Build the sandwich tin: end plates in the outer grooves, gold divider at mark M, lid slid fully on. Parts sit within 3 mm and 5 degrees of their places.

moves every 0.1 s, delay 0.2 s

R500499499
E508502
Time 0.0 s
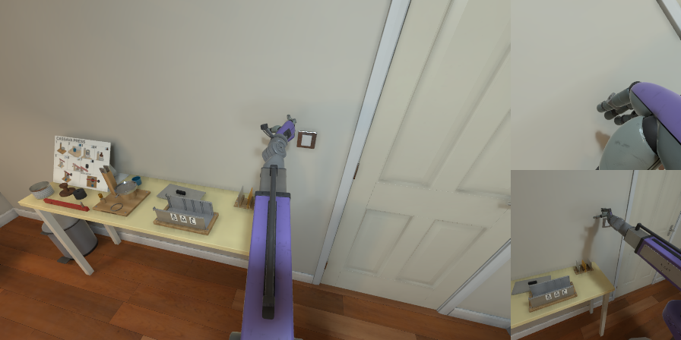C534 R524587468469515594588466534093t515490622i521603619m504605623r487605619l472602598e515599387 E444534

E529508
E560516
E593525
E622532
E642537
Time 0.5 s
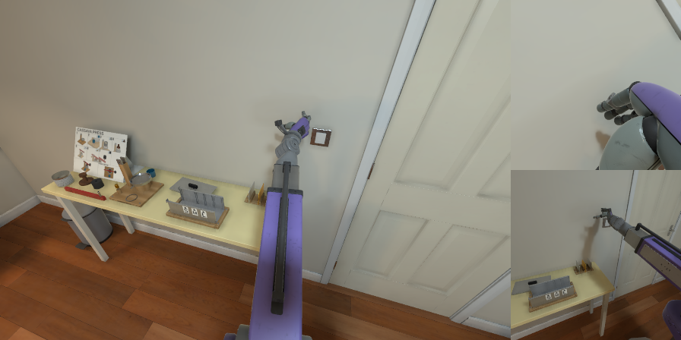C535 R539587466475515596590466529093t515490622i521603619m504605623r487605619l472602598e524598386 E450536

E651539
E649539
E637536
E613530
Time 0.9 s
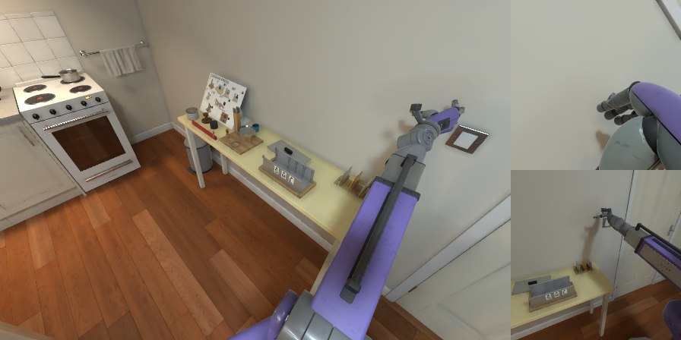C543 R653587414526515595592466480093t515490622i521603619m504605623r487605619l472602598e600598351 E482544

E582522
hold
hold
hold
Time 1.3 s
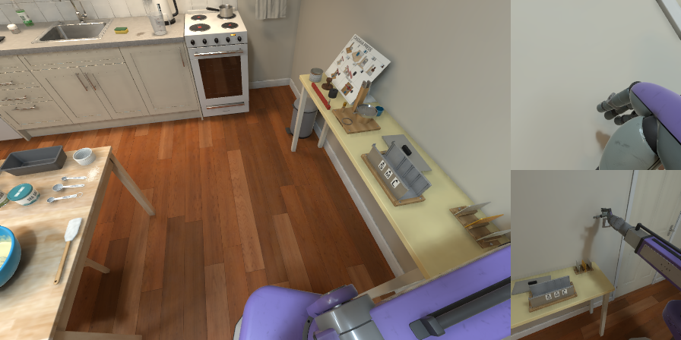C551 R728581308573515567567466434093t515490622i521603619m504605623r487605619l472602598e650592284 E512552

hold
hold
hold
hold
hold
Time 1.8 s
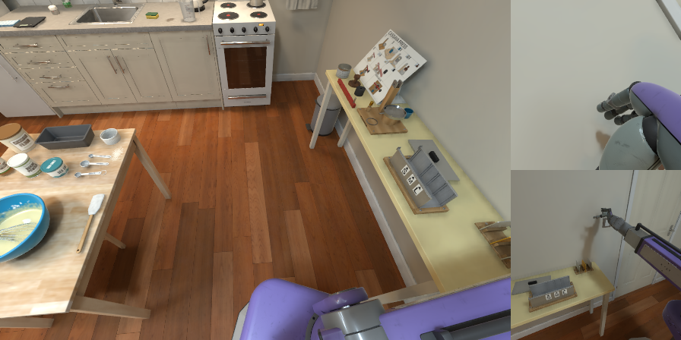C553 R735578289579515559560466428093t515490622i521603619m504605623r487605619l472602598e655589272 E516553

Rr500497501
Ri501500500m501500500r500478503l501490505
Ri502500500m502500500r501450493l503466506
Ri502500500r503435467l507442491
Rr503454460l508447472
Rr502478467
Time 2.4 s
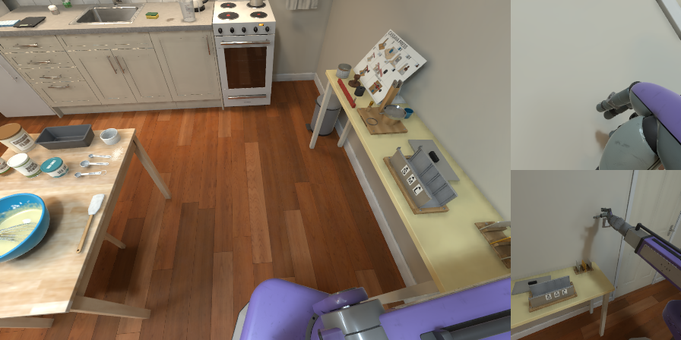C553 R735578289579515559560466428093t515490622i523603619m505605623r488567619l474578606e655589272 E516553

Rr501495489l504488479
Rr501499497
R499501501t500503500i500498501m500498500r501499497l502498494
R499506501t500506500i500495502m500494500
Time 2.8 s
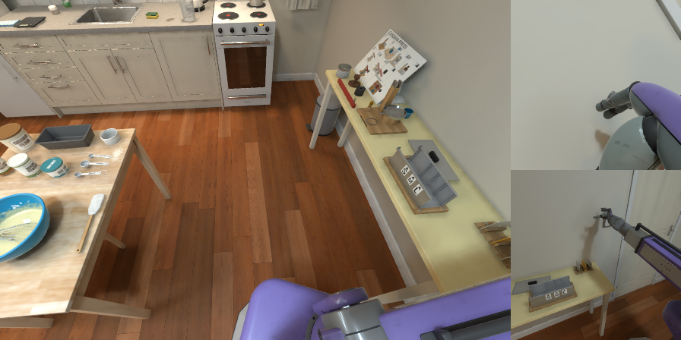C553 R735578289579515559560466428093t515490622i523603619m506605623r491532582l480533575e655589272 E516553

R499510501t500509500i500492502m500491500
R500508500t500510500i500491502m500490500
Rt500510500i500491502m500489500
Rt500511500i500493502m501489500
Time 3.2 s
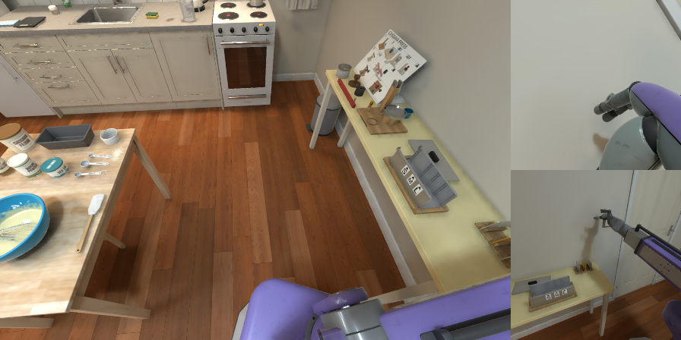C553 R735580289579515559560466428088t515496622i523598621m506599623r492531579l482532571e655591272 E516553

Rt500510500i500492501m501489500
Rt500508500i500491500m500489500
Rt500506500i500489500m500489500
R499499500t500505500i500489500m500489500
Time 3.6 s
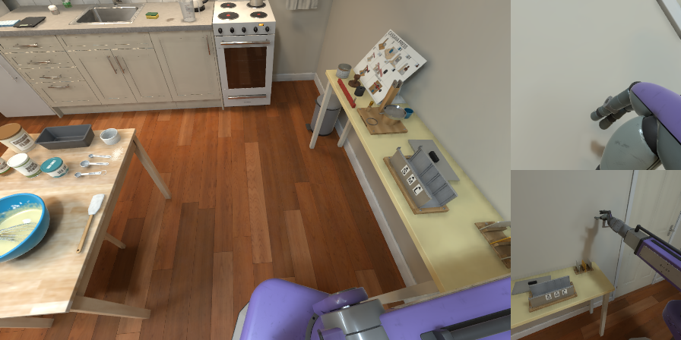C553 R735581289579515559560466428059t515510622i523586623m507584623r492531579l482532571e655592272 E516553

Rt500506500i500489500m500489500
Rt500506500i500489500m500489500
R499499500t500507500i500491500m500494500
Rt500507500m500495500
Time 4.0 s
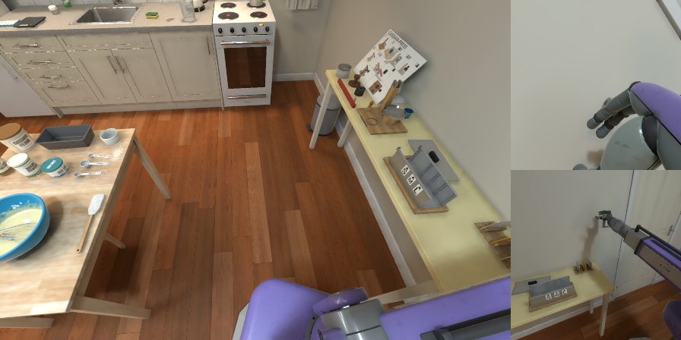C553 R735581289579515559560466428041t515517622i523574623m506571623r492531579l482532571e655591272 E516553

Rt500508500i500496500m500498500
R499499500t500505500
Rt500505500
Rt500502499i500498499m500499499
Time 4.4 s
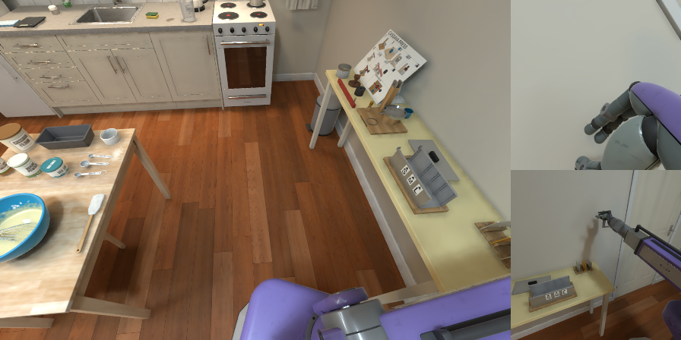C553 R735581289579515559560466428023t515526622i523564623m506563623r492531579l482532571e655591272 E516553

Rt500507498i500496500m500497499r500500498l501500499 B502503495
Rt499503500i501500500m499500500r500500499l501500500 B504509487
Rt500504499i500500501m500499500r500500499 B507517478
Rt501507498i499497499m500497499r500499496l501499497 B511524469
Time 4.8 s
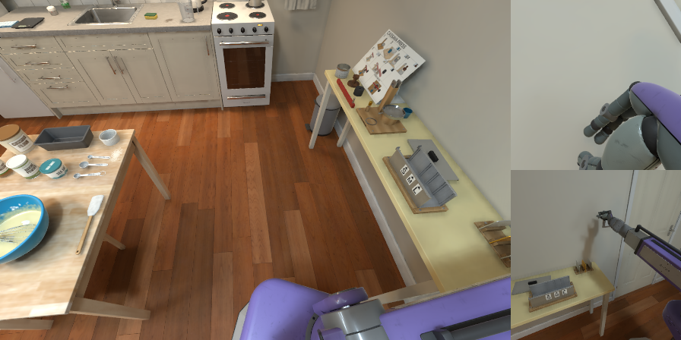C553 R735581288579515559560466428015t516532621i523561622m506562622r492531578l482532570e655591272 E516553

Rt500499500i500501500m500501500r499500500l500500501 B514530459
B517535450
B520541443
B523545437
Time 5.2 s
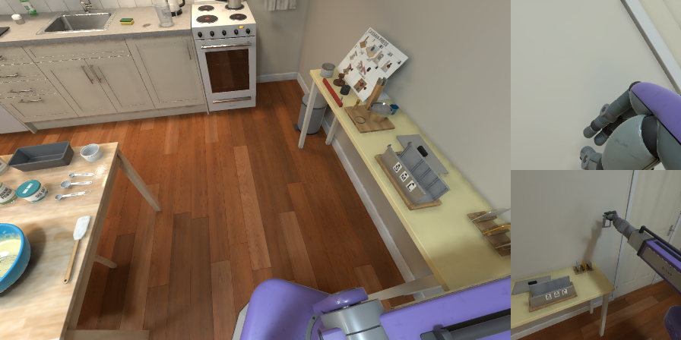C552 R734582284581515557558466426012t516535621i523561622m506561622r491531577l482532569e654593271 E516553

B526549430
B528553425
B529556422
B530557420
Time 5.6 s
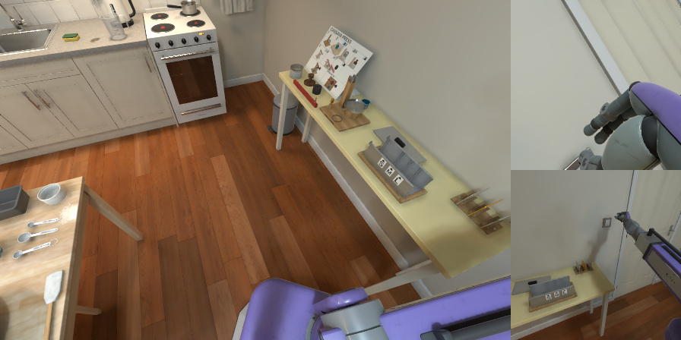C553 R730583278582515556557466425016t515532621i524563623m506563623r491531578l482532571e651593266 E516553

B531558417
B531558417
B530558417
B530557420
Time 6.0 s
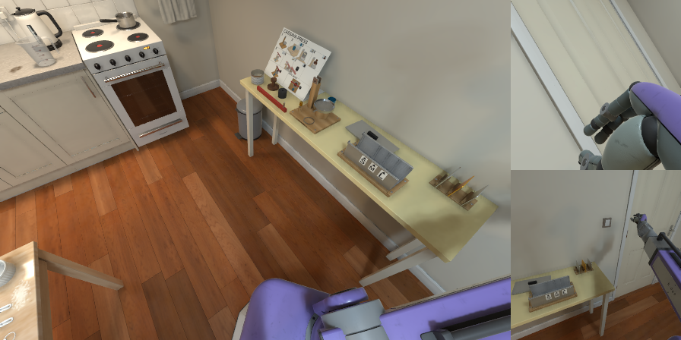C554 R734584278582515556557466425016t515532621i524563623m506563623r491531578l481532571e655595266 E516553

B529555422
B527552426
B525549430
B523546436
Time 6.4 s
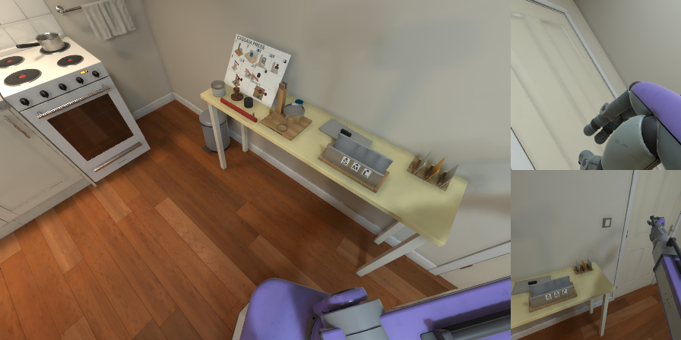C553 R731579277581515556557466426016t515532621i524563623m506563623r491531578l481532571e652590265 E516553

B520541444
B517535452
B514529459
B511523467
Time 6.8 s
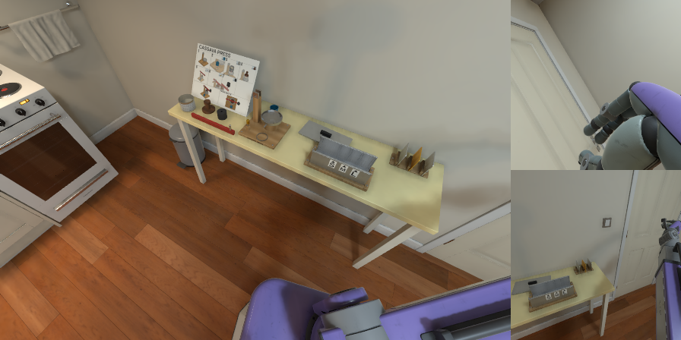C553 R733581283580515557559466427016t515532621i524563623m506563623r491531578l481532571e654592268 E516553

B507516478
B504509487
hold
hold
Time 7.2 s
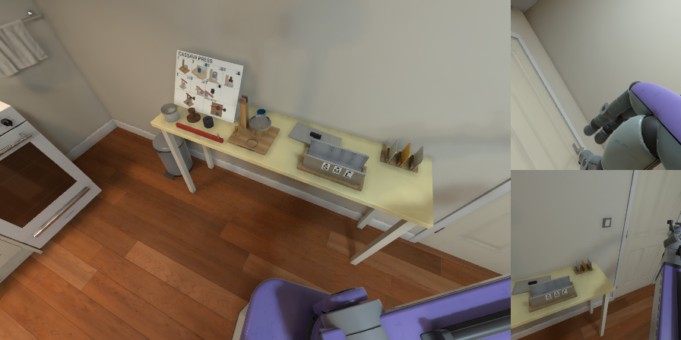C553 R736579287580515558559466427016t515532621i524563623m506563623r491531578l481532571e656590271 E516553

hold
hold
hold
R499499502499500500500
R501500514494497498500
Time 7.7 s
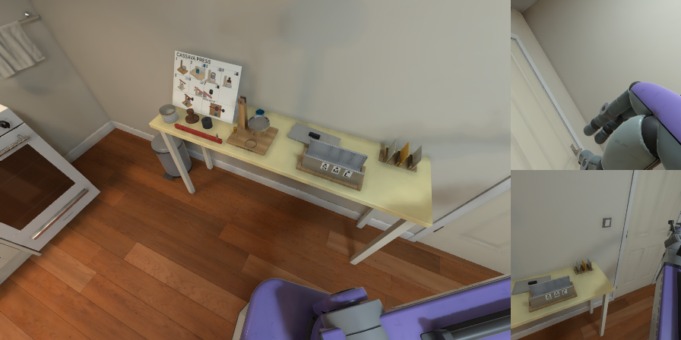C553 R736579287580515558559466427016t515532621i524563623m506563623r491531578l481532571e656590272 E516553

R502502538484492495500
R502507571470485490500
R497516606456477484500
R487529635446470478500
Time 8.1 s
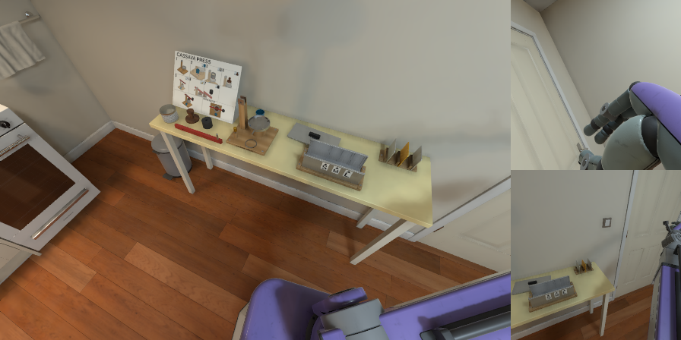C553 R737580293578518560561458433016t515532621i524563623m506563623r491531578l481532571e657590274 E516553

R471548658437463470500
R451567668434457463500
R430585665435451457500
R413598651439446454500
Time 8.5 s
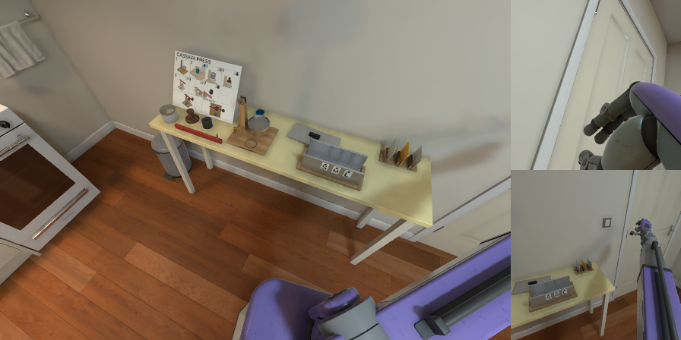C553 R730594350562546564550414513016t515532621i524563623m506563623r491531578l481532571e664597297 E516553

R403605627446442455500
R402603599454442458500
R409594572463445465500
R423578548472452473500
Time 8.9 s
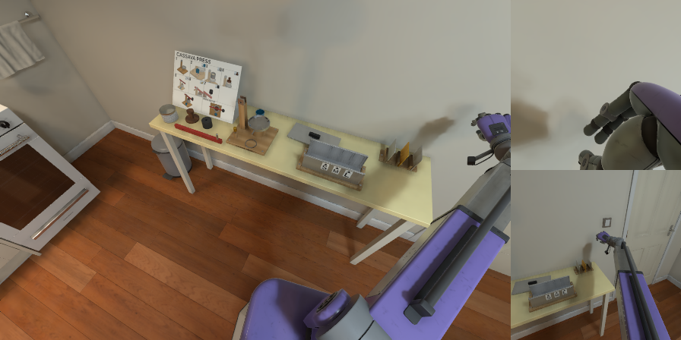C553 R702627400553560560478442578016t515532621i524563623m506563623r491531578l481532571e664611333 E516553

R442558529480462481500
R464536515488476489500
R483515506494488496500
R494504501
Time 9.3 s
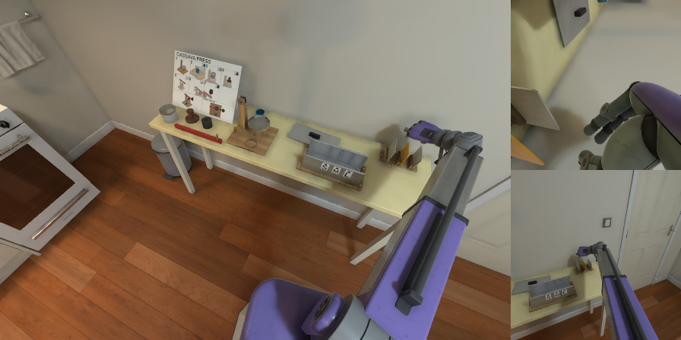C553 R670661423538567564416497554016t515532621i524563623m506563623r491531578l481532571e658623358 E516553

hold
hold
hold
hold
hold
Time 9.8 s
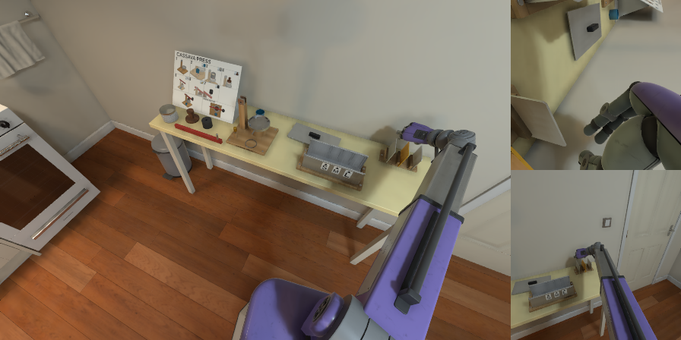C553 R667663424535569564413500549016t515532621i524563623m506563623r491531578l481532571e657625362 E516553

R500498498
R501498498
hold
R500499499
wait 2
R497514503
R494528507501499500500
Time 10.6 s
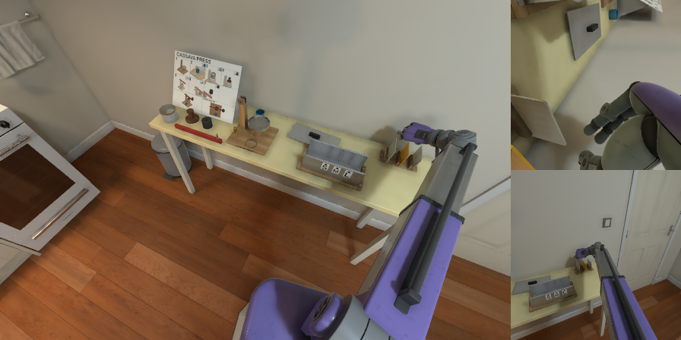C553 R667663424535569564413500549016t515532621i524563623m506563623r491531578l481532571e658624362 E516553

R494534508
R496530505t500501500m500499500
R498525502t500504500i500497499m500496500
R499521500
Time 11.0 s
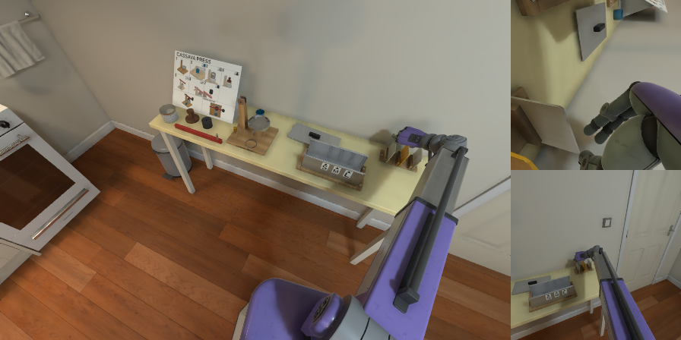C553 R666670426535568564412500548016t515532621i524563623m506563623r491531578l481532571e657632364 E516553

R499512499t500504501i500498500m500496501
Rm500496500
R500500499t500504500m500495500
R500499499t500505500i500498500m500494500
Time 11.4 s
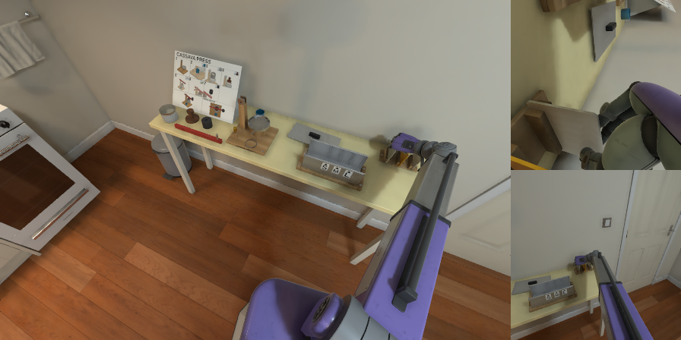C553 R665681427535568565412500548009t515536622i524560622m506559623r491531578l481532571e657640365 E516553

Rt500505500i500495499m501500500
Rt500504500m500501499
Rt500500499i500495499
Rt500502499i500499500m500497499
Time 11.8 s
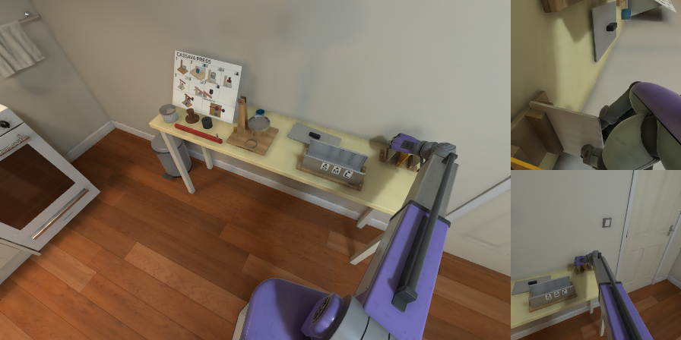C553 R665681427535568565412500548002t515540623i524558622m506556624r491531578l481532571e657640365 E516553

Rt500508497i499497499m500494498r500500498l501500499
Rt501514494i498495498m499492497r501499496l502499496
Rt502516493i498493498m499492496
Rr500499496l502499496
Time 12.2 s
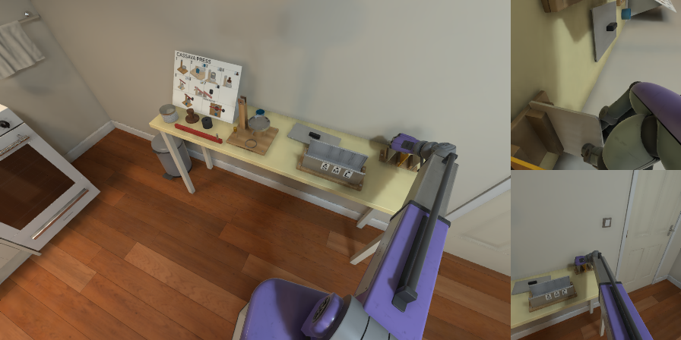C553 R665681427535568564412500548000t515541622i524556621m507555623r491531578l482532570e657640365 E516553

Rm500492496r500499496l502499496
Rr500499496l501499496
Rr500499496l501499496
Rr500499496l501500497
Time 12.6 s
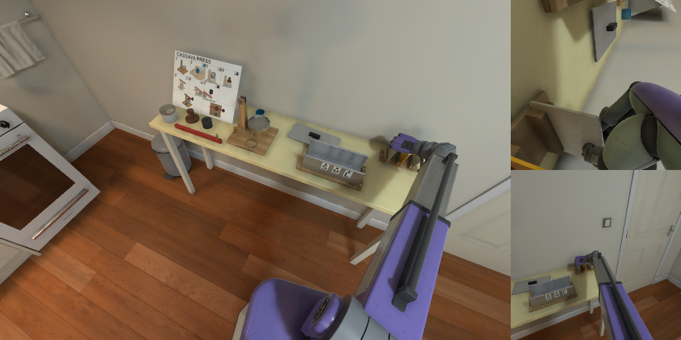C553 R665681427535568564412500548000t515542622i523555621m506555623r492530574l483530565e657640365 E516553

R500494499r500499496
R500485499r500499496l500501498
R500474499
R500466499r500500496l500501498
R499465499
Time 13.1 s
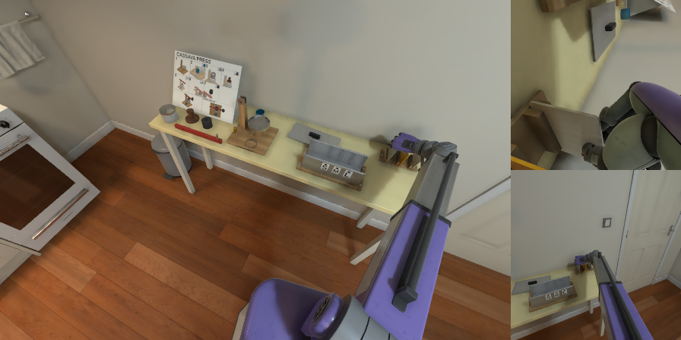C553 R665679427535568564412500548000t515542622i523555621m507555623r492528569l484530560e657638365 E516553

R499469499
R499477499r500500497
R500487499
hold
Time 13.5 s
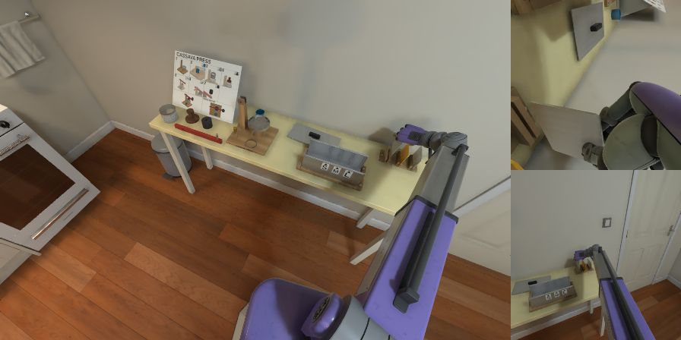C553 R665667427535568564412500548000t515542622i523555621m507555623r492528566l483531557e656628365 E516553

hold
hold
R499483499
R497468499
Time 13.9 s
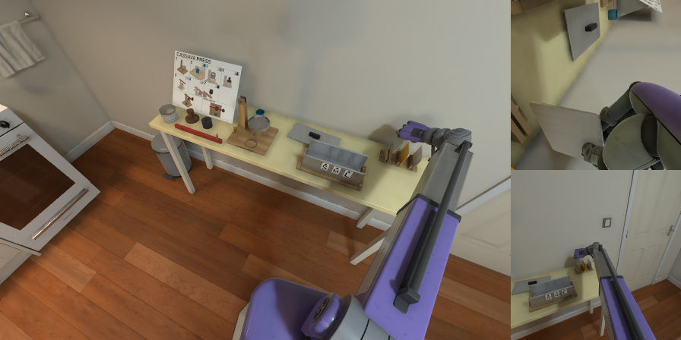C553 R665664427535568564412500548000t515542622i523555621m507555623r492528565l483531557e656625365 E516553

R485459499
R471461498500499500500
R456473498499499500500
R447487497
